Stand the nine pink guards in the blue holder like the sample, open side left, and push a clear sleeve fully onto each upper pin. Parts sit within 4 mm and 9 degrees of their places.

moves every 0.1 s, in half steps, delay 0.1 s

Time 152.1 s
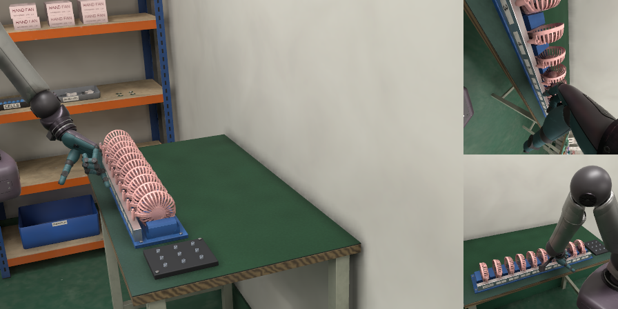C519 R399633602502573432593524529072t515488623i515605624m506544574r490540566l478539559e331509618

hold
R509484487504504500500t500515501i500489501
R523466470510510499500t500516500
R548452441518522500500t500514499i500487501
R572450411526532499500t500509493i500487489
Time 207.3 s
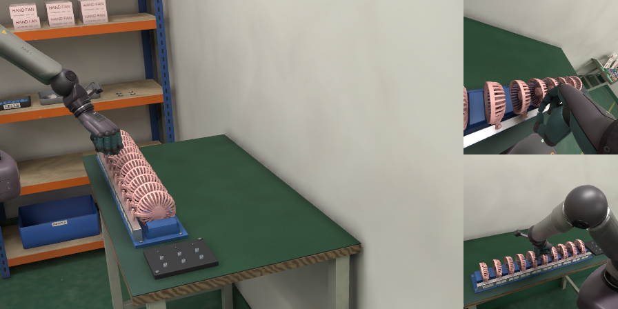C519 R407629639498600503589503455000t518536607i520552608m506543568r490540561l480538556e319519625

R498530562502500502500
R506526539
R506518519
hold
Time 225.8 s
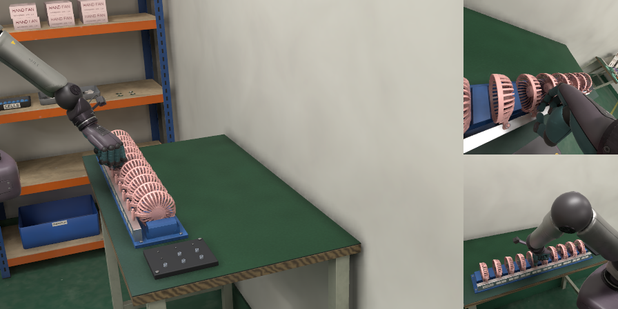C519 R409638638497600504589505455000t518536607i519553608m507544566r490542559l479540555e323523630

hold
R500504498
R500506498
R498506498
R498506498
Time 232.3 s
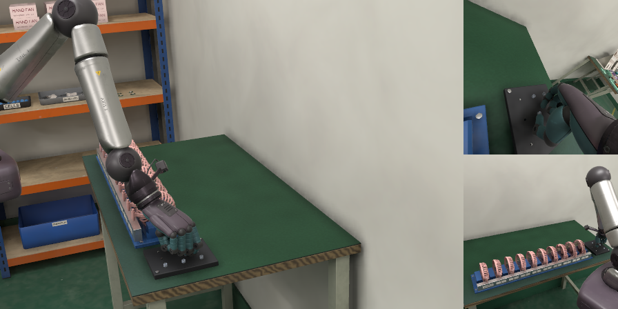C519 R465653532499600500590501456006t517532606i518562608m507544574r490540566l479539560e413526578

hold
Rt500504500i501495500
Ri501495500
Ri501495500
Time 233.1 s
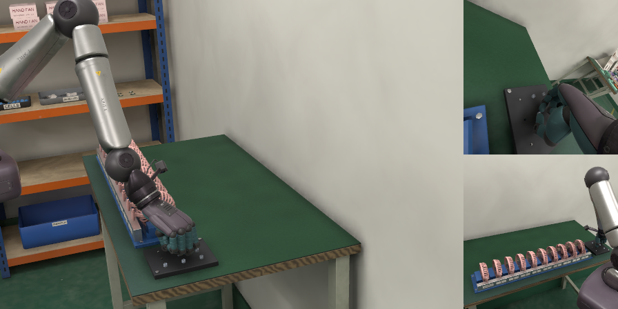C519 R465653532500600500590500456000t517534606i519553607m507544574r490540566l479539560e413526580

Rm500500497
Rt500501500i500499500m499500502r500500502l500500501
Rt500502499i500499499m499500500r500501500l500501500
Rt500501499m500500498r500501499l500501499
Rt500502499i500498499
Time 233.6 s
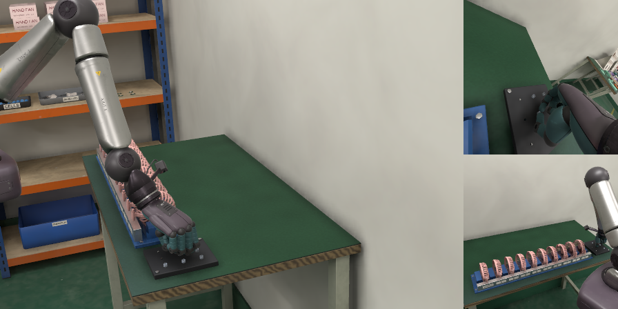C519 R465653532500600500590500456000t517536606i519553608m506544573r490541564l479539558e413526580

Rm500500497r500500497l500500498
hold
hold
Rm500500499
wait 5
Rl501499500
hold
hold
hold
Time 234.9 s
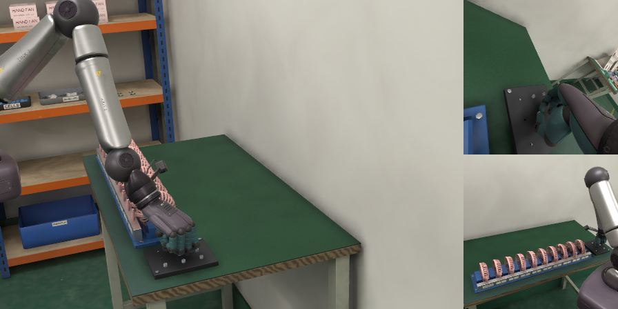C519 R465653532500600500590500456000t517536606i519553608m506544568r491541561l479539555e413526580

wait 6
R498496500
R498494500
R498492500
R498490500
R498486500
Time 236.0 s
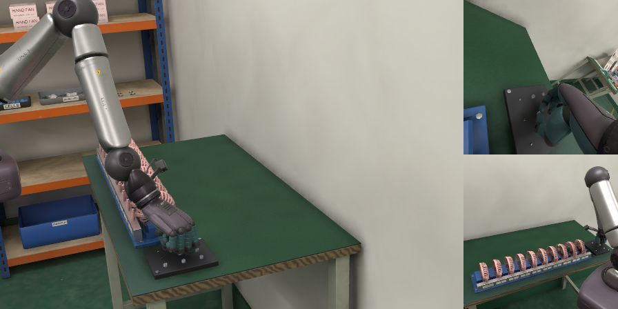C519 R465652532500600500590500456000t517536606i519553608m506544568r491541561l479539555e413526580

R492480499
R484472498
R469458505
R454448515
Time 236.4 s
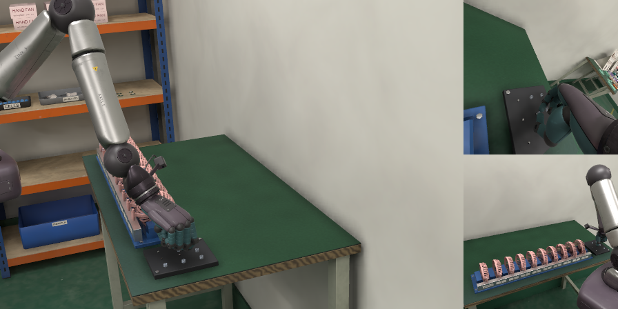C519 R464650532500600500590500456000t517536606i519553608m506544568r491541561l479539555e411523579

R438438540502500500500
R423436566
R418440588
R417448604502500502500
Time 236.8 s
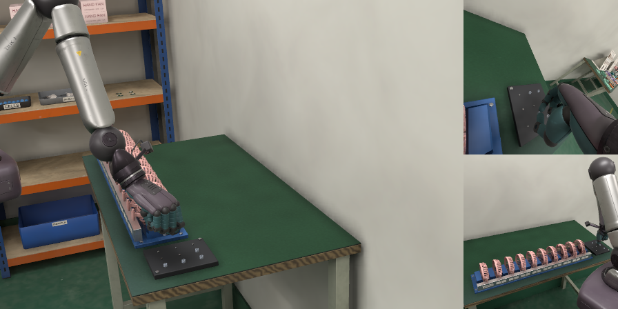C519 R456640537500600500589500455000t517536606i519553608m506544568r491541561l479539555e401514582

R420458612
R423466619
R427474621502500502500
R431478625
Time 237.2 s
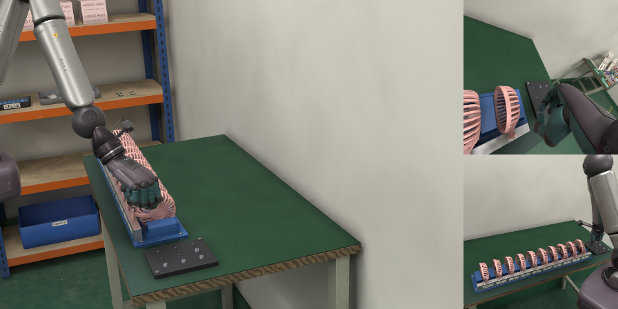C519 R443633555500600501589500455000t517536606i519553608m506544568r491541561l479539555e384506595

R434482628502500502500
R436486630502500502500
R438492630504500502500
R440494632
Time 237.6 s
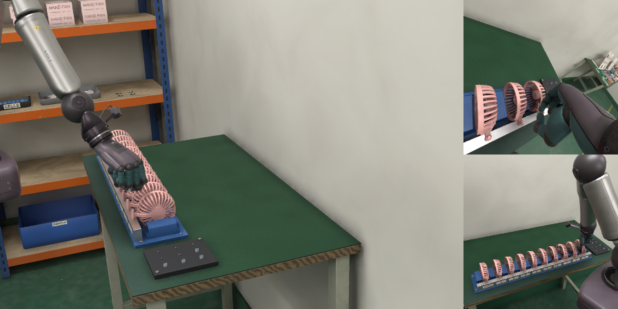C519 R432630575499600501589501455000t517536606i519553608m506544568r491541561l479539555e364505610

R444498633e380520548
R448502635502498502500e389524539
R452506634
R458512632502500502500
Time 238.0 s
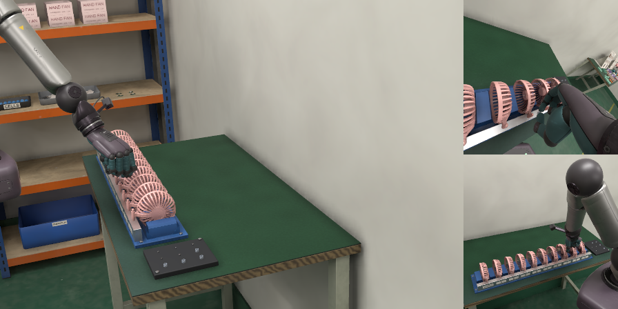C519 R423629597498600502589503455000t517536606i519553608m506544568r491541561l479539555e344509619

R466518617
R478522598502500502500
R491524569
R501522546
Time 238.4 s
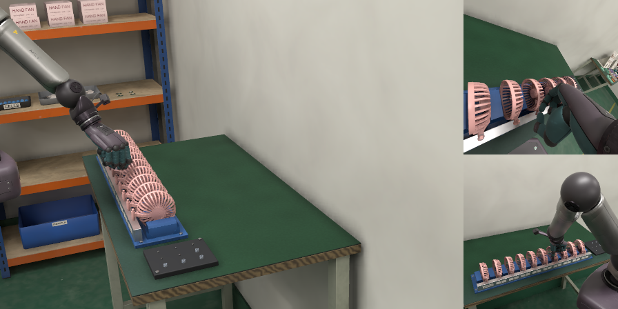C519 R417632617498600503589503455000t517536606i519553608m506544568r491541561l479539555e333514624

R504516523
hold
R500502502502500500500
hold
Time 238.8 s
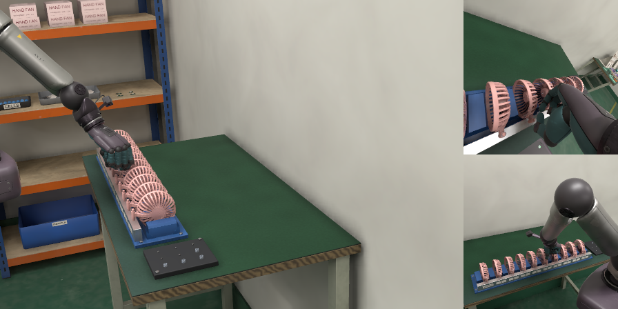C519 R417635623497600503589504455000t517536606i519553608m506544568r491541561l479539555e333517627

hold
hold
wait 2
R503498494
hold
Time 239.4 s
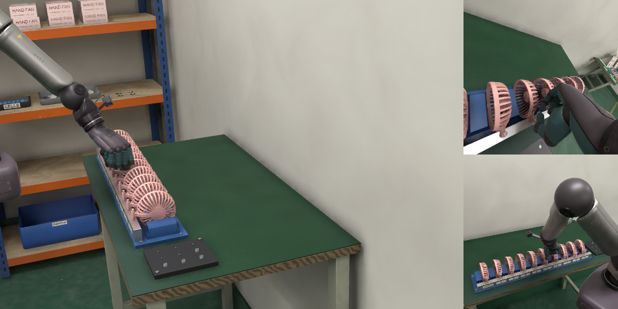C519 R417635623497600504589504455000t517536606i519553608m506544568r491541561l479539555e333517627

hold
hold
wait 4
R490502499
R482506502
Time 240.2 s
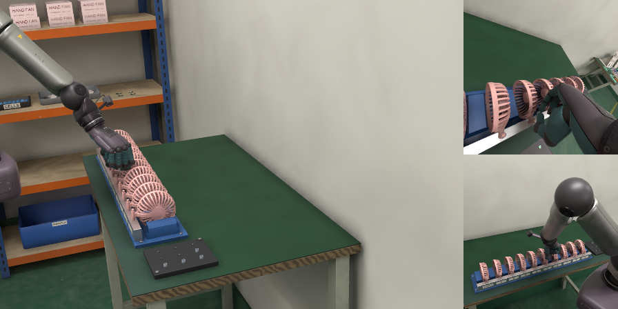C519 R417635623497600504589504455000t517536606i519553608m506544568r491541561l479539555e333517627

R480508502
R486510501
R494510499
R498510498
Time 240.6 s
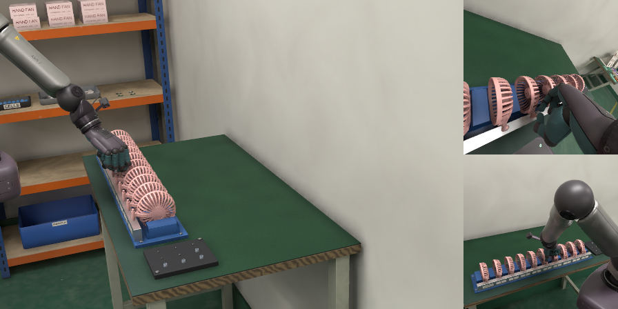C519 R414636623497600504589504455000t517536606i519553608m506544568r491541561l479539555e331518628

R498510498
R498508498
R498506498
hold
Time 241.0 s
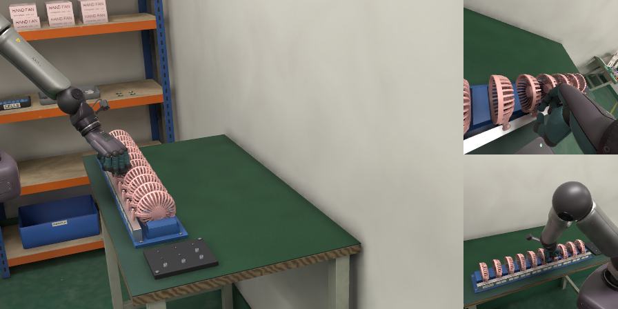C519 R414638623497600504589504455000t517536606i519553608m506544568r491541561l479539555e331519629

hold
hold
R500500498
R500502498
R500504498
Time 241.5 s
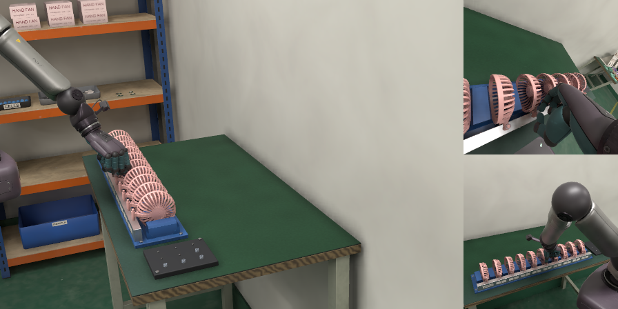C519 R414638623497600504589504455000t517536606i519553608m506544568r491541561l479539555e331519629

R500506498
R500506498
hold
R500504498
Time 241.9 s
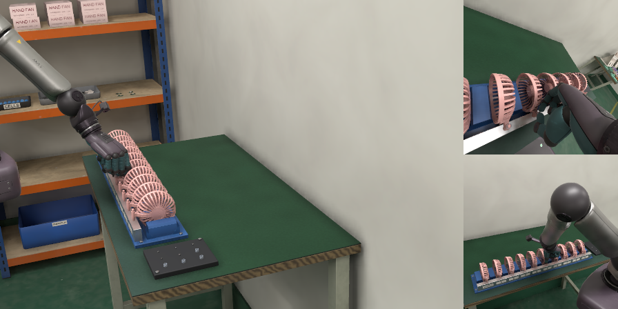C519 R414639623497600504589504455000t517536606i519553608m506544568r491541561l479539555e332520630

Rl500499500
hold
hold
Rt500501500i500499500
Rt500500501i500500501l500501500
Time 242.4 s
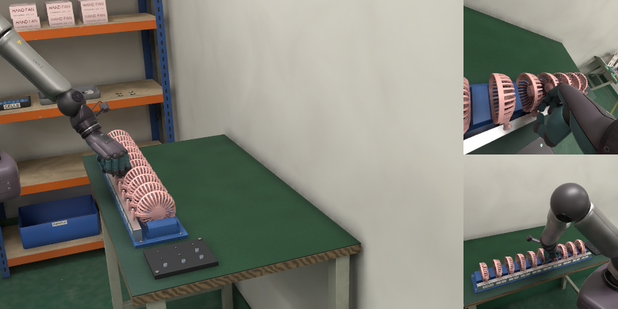C519 R414639623497600504589504455000t517535606i519553607m506544568r491541561l479538555e332520630

Rt500498500i500502500
Rt500495501i499505500
Rt500495500
Rt500497500i499504500
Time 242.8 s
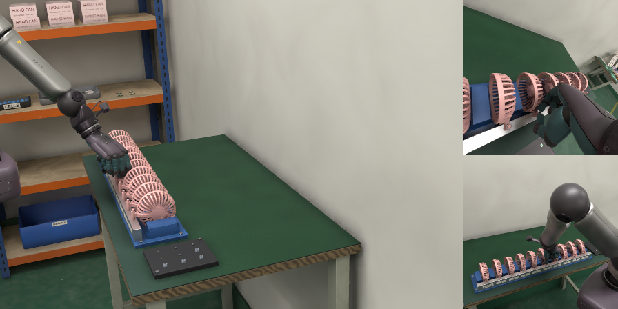C519 R414640623497600504589504455001t517533606i519555608m506544568r491541561l479539555e332520630

R498498498t500501500
hold
hold
Ri500503500m500500501r500500501l500500501
R498492496m500500502r500500502l500500502
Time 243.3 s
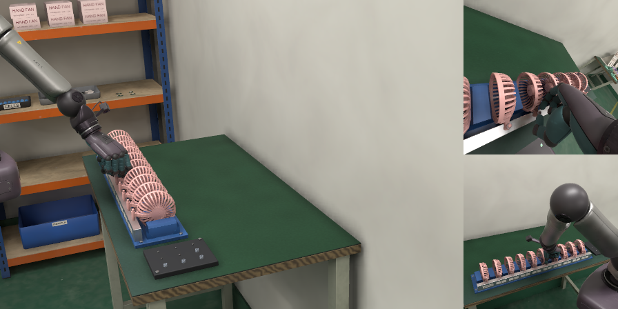C519 R414640623497600504589504455004t517532606i518559608m506544568r491541561l479539555e332520630

R497480494m500499504r500499503
R499466468r500499503
R508458426m500500504l501500502
R522460388r500500502
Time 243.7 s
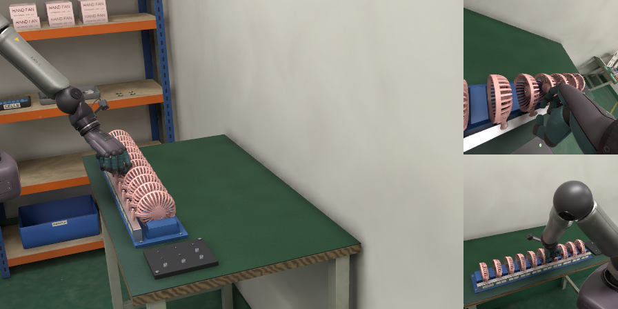C519 R414636621497600504589504455005t517532606i518562608m506543572r491540564l478539557e331518628

R536466365498500500500
R547476356l500500501
R553484355498500498500
R559492355498500498500
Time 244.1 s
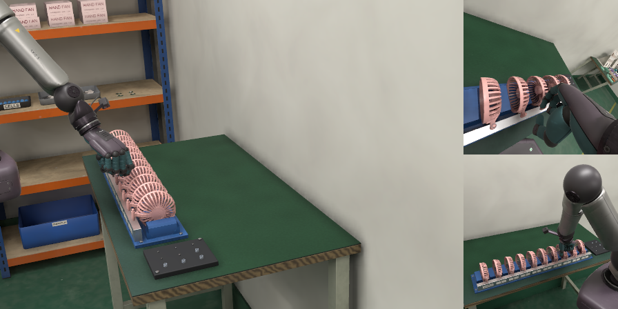C519 R420631601497600503589504455005t517532606i518562608m506544574r491540565l479539559e340511621

R563496358
R569500360498500498500
R573504361498500498500
R577508363
